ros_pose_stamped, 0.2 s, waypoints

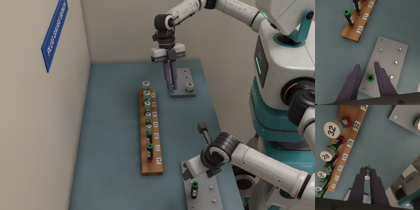R 447 -90 155, -15 31 -94, -90 -43 1, 13. L 366 312 117, 27 -37 -89, -80 -60 0, 34. Base. Camera 416 1013 991, 6 -76 -65, -100 -8 0
right_pose: {position: {x: 0.4466, y: -0.0899, z: 0.1551}, orientation: {x: -0.833, y: 0.526, z: 0.148, w: 0.090}}
right_gripper: {position: 0.0125}
left_pose: {position: {x: 0.3658, y: 0.3116, z: 0.1171}, orientation: {x: 0.869, y: -0.434, z: 0.211, w: 0.107}}
left_gripper: {position: 0.0339}
base: {forward: 0.0000, left: 0.0000, turn_left: 0.000}

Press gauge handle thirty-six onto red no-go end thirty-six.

right_pose: {position: {x: 0.4515, y: -0.0386, z: 0.1655}, orientation: {x: -0.799, y: 0.575, z: 0.145, w: 0.102}}
right_gripper: {position: 0.0000}
left_pose: {position: {x: 0.3524, y: 0.3226, z: 0.1145}, orientation: {x: 0.854, y: -0.452, z: 0.225, w: 0.121}}
